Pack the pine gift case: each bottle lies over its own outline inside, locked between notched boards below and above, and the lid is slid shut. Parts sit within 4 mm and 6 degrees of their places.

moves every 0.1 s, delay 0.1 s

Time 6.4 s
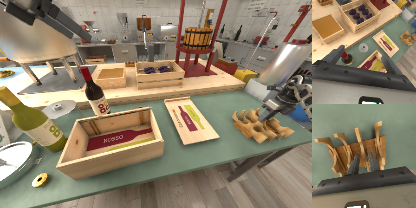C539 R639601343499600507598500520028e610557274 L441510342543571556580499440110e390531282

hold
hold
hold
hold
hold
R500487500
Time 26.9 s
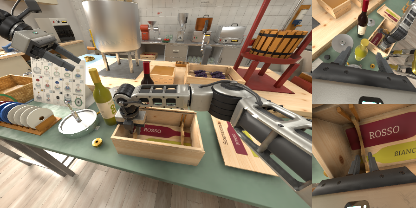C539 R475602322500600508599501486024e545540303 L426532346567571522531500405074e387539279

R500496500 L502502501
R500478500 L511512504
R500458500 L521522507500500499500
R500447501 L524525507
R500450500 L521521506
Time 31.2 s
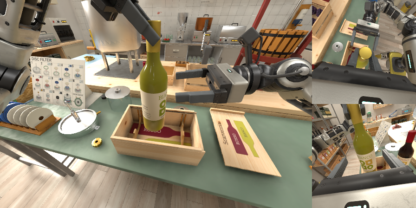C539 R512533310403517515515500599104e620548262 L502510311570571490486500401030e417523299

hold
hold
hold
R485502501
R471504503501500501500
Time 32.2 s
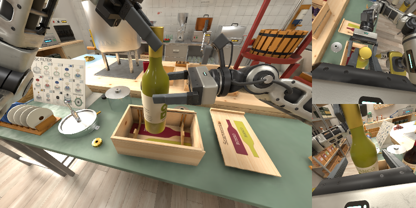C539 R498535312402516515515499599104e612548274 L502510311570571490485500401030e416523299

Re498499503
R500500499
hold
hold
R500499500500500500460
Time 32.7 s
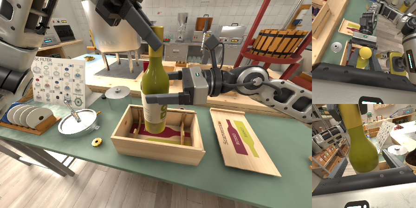C539 R496535312402517515515500599104e612548275 L502510311570571490485500401030e417523299

R500499500500500501460
R500500499500499501460
R500500499500499500460
R500500499500500500490
R500500499500500500490 L499496499500501499500
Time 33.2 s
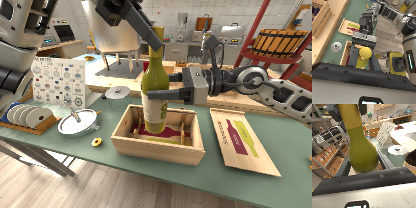C539 R496535312402516514514500599074e612549275 L502510311570571490486500401030e417523299

R500500499500500500490
hold
hold
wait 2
R498500499500499497500 L494497500
R496500499499499493500 L489499501
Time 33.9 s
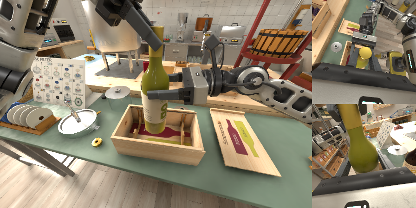C539 R496535312402516515515500599074e612548275 L501510311570571490485500401030e417523299

R494502499498499488500 L482502502
R495503499497500484500 L478505503
R497505500498501481500 L477509503
R499508500497501480500 L476515503
R500510500497501480500 L476521504
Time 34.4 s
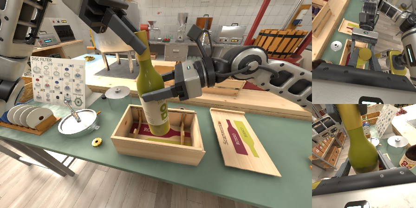C539 R493538312410541513514500599074e608540282 L493513312573568489485500401030e410528297

R501512500497501481500 L477525504
R501514499497500481500 L478531503
R502516499498500481500 L479536503
R502518499498500482500e484481511 L480541503
R502520499497501482500 L481545503
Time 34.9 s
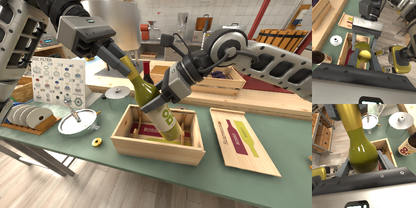C539 R492549312430571510514500599074e599530290 L483526313573567489484500401030e401538291

R502522500498501482500 L482550503
R502523499498501483500 L484553503
R503523499498500484500 L486554503
R503520499498500486500 L489553502
R502508499499500493500 L492534501
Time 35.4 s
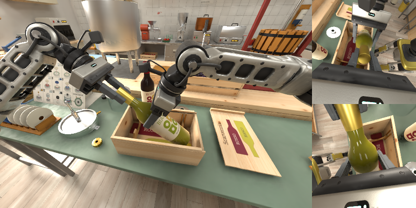C539 R493567312458591506514500599074e588525296 L476549314573567489484501401030e392550280

L495517500
hold
hold
hold
hold
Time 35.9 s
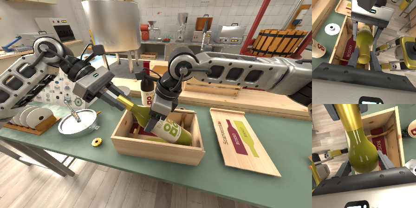C539 R494570312463593505514501599074e585525298 L475554314573568489484501401030e390553278

hold
R503492500501500501500 L500512500
R507495499501500500500 L503516500500498505500
R509497499501500499500 L505518499500498506500
R508498499501499499500 L504519499499498507500
R506500499 L503520499
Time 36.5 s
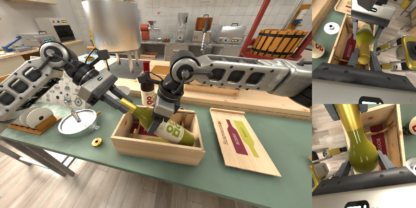C539 R496572311466594505514500599074e586526297 L477557314571569489485501401031e391554278

R504502499 L501521499500498506500
R502501500 L500520500
R501498500 L498518500
R500494500
R499491500501500502530
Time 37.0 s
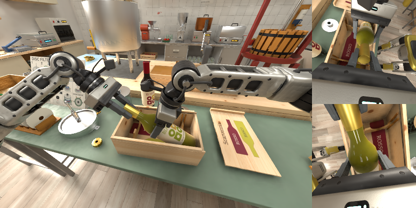C539 R498578311467594504513500599074e587529297 L479563314570571490485501401030e391556277

L498508500
hold
L499503500500499503500
R502497500 L499503500500499504500
R507480499 L494510500501499510500
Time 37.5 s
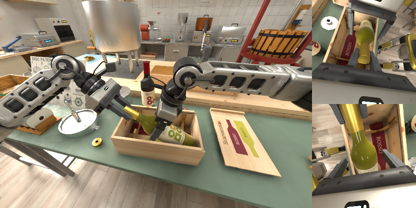C539 R498575311465593505513500599104e588528296 L478565314569572490486499401030e391556277

R513462499500501500470 L490518501502499516500
R515454506501505503500 L488523502503499520500
R514455516501510506500e513481489 L490525502503500521500
R510461532502514509500 L492526502503500521500
R504468545503516510500 L493525501504499521500
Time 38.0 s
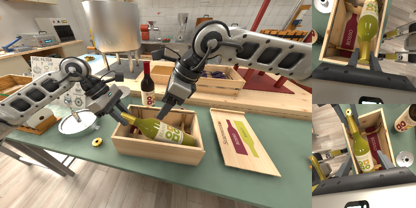C539 R504555316460591510523499597074e594521293 L473574315549587492486499401030e392554279

R500472552504516511500 L492523501504499520500
R497474553504516510500 L491522501503500520500
R494474553505516510500 L492522502503500520500
R491473553506515510500 L494524501503499519500
R488471552507515510500 L495525501503499517500
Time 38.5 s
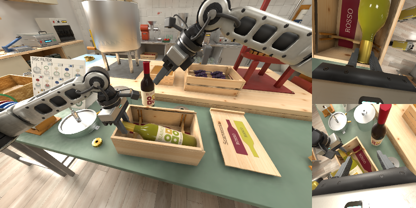C539 R503541343449581530551500586074e592518293 L469587315518598498486500401030e397553285

R485472549508514509500 L496525500502499515500
R484478541507511507500 L497525501501499512500
R485485531506508506500 L499523501501499509500
R491493518504505503500 L500514500
L501504500501499502500
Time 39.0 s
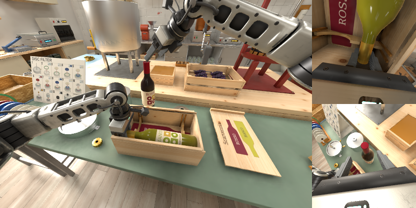C539 R496529365447570548567500574074e580515298 L468600316497600500486500401029e403556288

hold
hold
hold
L499504500
L497508500
L497508500
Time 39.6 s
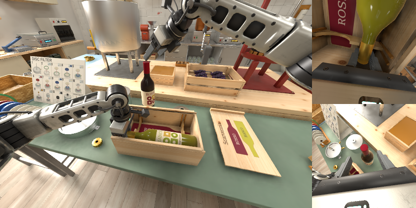C539 R495529365447569549567499574074e579515298 L467602316498600501486500401030e403557287

L498505500
L499503501
hold
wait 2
L500497501500500500500
hold
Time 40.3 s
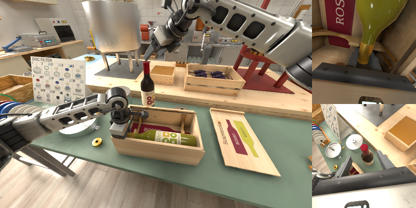C539 R495529365447569549567499574074e579515298 L467603316498600500486500401030e403558287

hold
hold
L500496500500500500500
hold
hold
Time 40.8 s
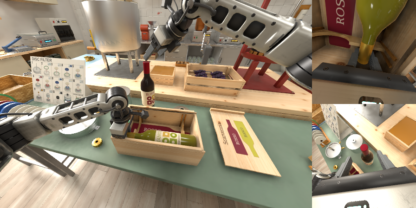C539 R495529365447569549567499574074e579515298 L467603316497600500486500401030e403557287

hold
hold
L500502500500500499514
hold
hold
hold
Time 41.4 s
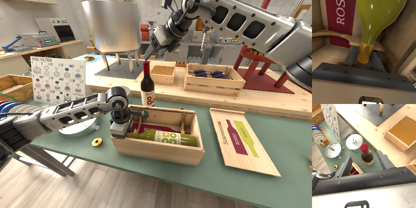C539 R495529365447569549567499574074e579515298 L467603316497600500486500401044e403558287

R496508504499500500500 L500490499500499501500
R488521512 L499472500e499477508
R483530518498500500500 L499457500e497461511
R483529518 L499450500e498456510
R486525515 L500459499500500500500e498463506
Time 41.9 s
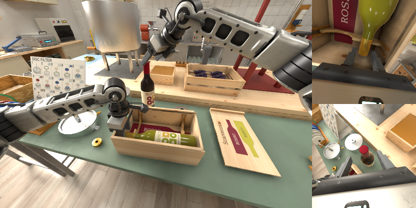C539 R491537370447570548567501574074e574518300 L467593316496600501487500401044e402549290

R488519512 L500479500
R491513509 L500496500
R495505504500500500500
hold
hold
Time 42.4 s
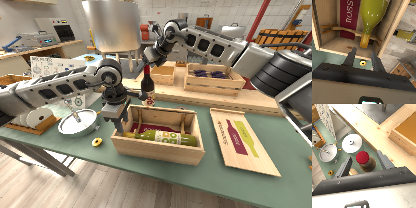C539 R486545375447571547567501574074e567522303 L467582316496600501487500401044e402539291

R500500500500500500460
R500500500500500500460
R500500500500500500460
R500500500500500500465
hold
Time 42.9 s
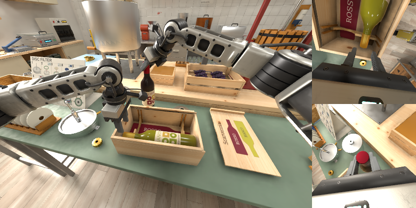C539 R486545375447571547567501574030e567522303 L467582316496600501487500401044e402539292

hold
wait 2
R500488500 L502489505498500488540
R500475500 L504479510497500476540
R500458498501497500500 L505472512496500471540
R501448495502494501500 L508470511496500471521
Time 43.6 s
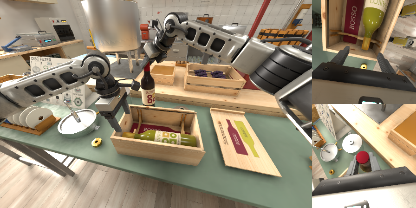C539 R486538375448572545566501575030e565518302 L468575319524597497487500401093e395540286

R510446491501492501500 L513468512496500471500
R515449487501490502500 L515467513496500471500
R520454482502489502500 L517465513496500470500
R523460479502489501500 L520464512496500470500
R526464475501489500500 L523463512496501471500
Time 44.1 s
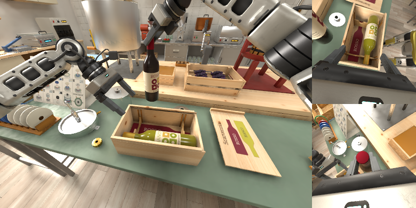C539 R492516369440571537553501585030e566510300 L475558326567574491487500401104e392544282

R528468471501489501500 L525462511496501471500
R529473467501489501500 L527460510496500471500
R529479464501489501500 L528461508496500472500
R524488459500488501500 L525466506496500476500
R517497455500488501500 L520473503497500482500
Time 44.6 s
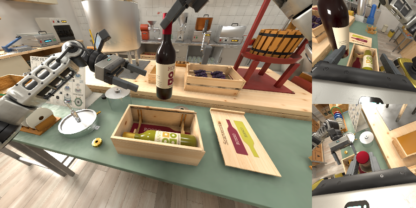C539 R508503350434571523533500595030e582508294 L490537332595526486485500401104e400554286

R504508454500489501500 L511484501499500490500
R492514457500489501500 L504495499500500496500
R483514467500491500500
R483510478500493500500
R489504489
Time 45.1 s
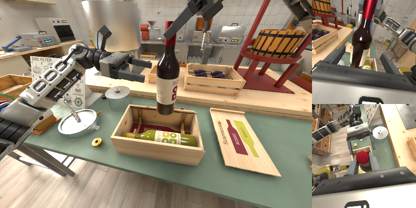C539 R505509332431571512517500599030e590514292 L493533332597517486485500401104e402556287

hold
hold
R501497499
hold
hold
hold
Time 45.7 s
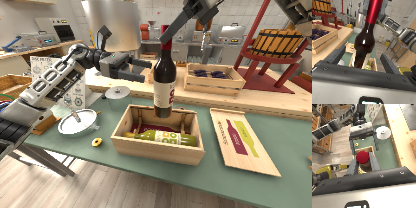C539 R503510330430571510515500599030e590515293 L493533332597517486485500401104e402556287

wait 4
L514501496
L527504494500499499500
L528504494
L522503496
L519503497
